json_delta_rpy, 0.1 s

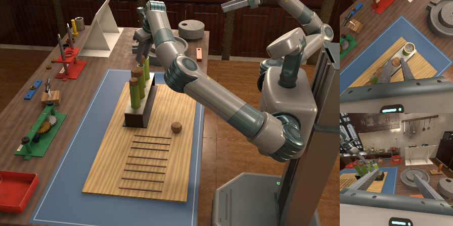R 310 -540 355, 94 14 -31, 6 -97 -25, 128. L 659 -163 251, 30 -21 -93, -56 -83 0, 30. Base. Camera 336 1169 996, 12 -78 -61, -99 -14 0

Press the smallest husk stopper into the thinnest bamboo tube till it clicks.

{"right": {"position": {"x": 0.0, "y": 0.4, "z": 0.2}}, "left": {"position": {"x": 0.0, "y": 0.1, "z": -0.3}, "grip": 0.16}}
